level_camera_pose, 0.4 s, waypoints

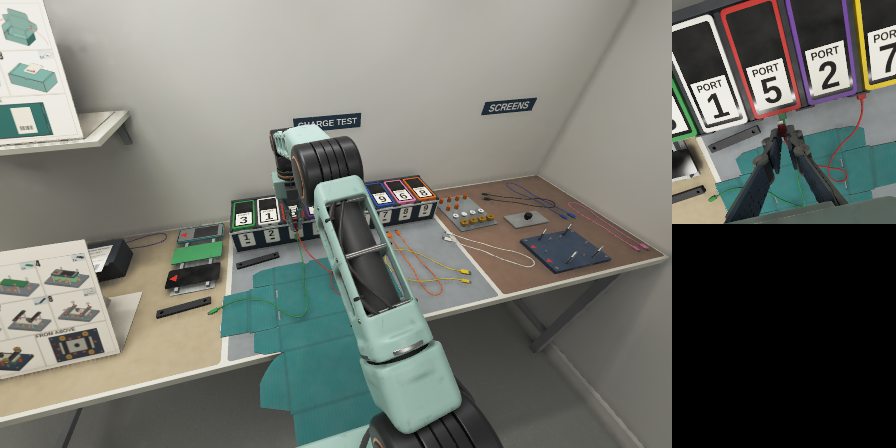R -134 573 670, 0 100 0, 97 0 25, 11. Base. Camera 699, 0 65 76, 100 0 0
R466643417500600500597500525011 B500500500

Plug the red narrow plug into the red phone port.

R466644420500600500597500525000
